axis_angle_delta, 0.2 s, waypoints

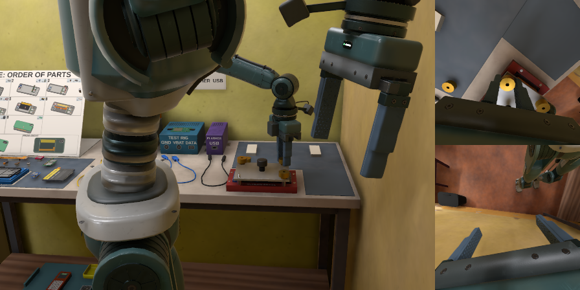R 224 -331 337, -17 2 -98, -1 100 2, 110. L 397 340 53, 0 0 -100, 10 -100 0, 28. Base. Camera 1 -751 500, 18 93 -33, 98 -20 -3

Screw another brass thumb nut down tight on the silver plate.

right rotation: 0.27 -0.86 -0.43 0.5
left position: 0.0 0.0 0.0; rotation: 0.00 0.00 1.00 54.9; gripper: 3.4
base: 0.0 0.0 0.0
